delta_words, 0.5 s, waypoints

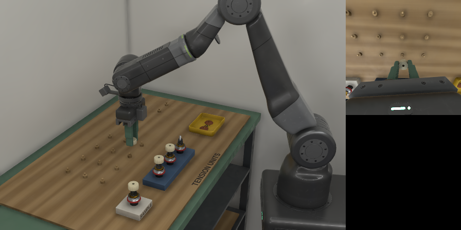R -121 707 1220, 0 100 0, 34 0 94, 24. Camera 780, 0 46 89, 100 0 0

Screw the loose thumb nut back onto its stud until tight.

R right 96 up 38 near 2 tipaway 0 close 11
